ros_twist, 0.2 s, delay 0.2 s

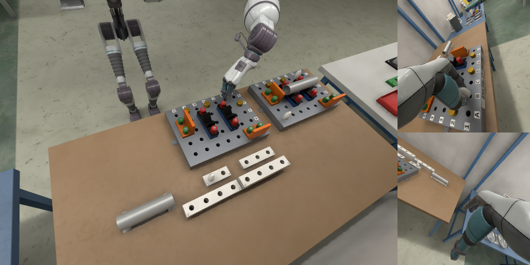R 543 -404 316, 0 0 -100, 100 0 0, 119, tips 21 -14 152, 30 130 154, 6 130 155. L 703 352 85, 1 -3 -100, -50 87 -3, 8, tips 21 -37 153, 24 -75 154, 9 -56 78. Base. Camera 1169 -41 674, -45 27 -85, 38 92 9

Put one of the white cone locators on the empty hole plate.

right_twist: {linear: {x: 0.000, y: 0.000, z: 0.000}, angular: {x: 0.00, y: 0.00, z: 0.00}}
right_gripper: {position: 0.119}
right_thumb: {thumb_x: 0.000, thumb_y: 0.000, thumb_z: 0.000}
right_index: {index_x: 0.000, index_y: 0.000, index_z: 0.000}
right_middle: {middle_x: 0.000, middle_y: 0.000, middle_z: 0.000}
left_twist: {linear: {x: 0.003, y: -0.001, z: -0.012}, angular: {x: 0.00, y: -0.03, z: 0.00}}
left_gripper: {position: 0.000}
left_thumb: {thumb_x: 0.000, thumb_y: 0.000, thumb_z: 0.000}
left_index: {index_x: 0.000, index_y: 0.000, index_z: 0.000}
left_middle: {middle_x: 0.000, middle_y: 0.000, middle_z: 0.000}
cmd_vel: {linear: {x: 0.000, y: 0.000}, angular: {z: 0.00}}
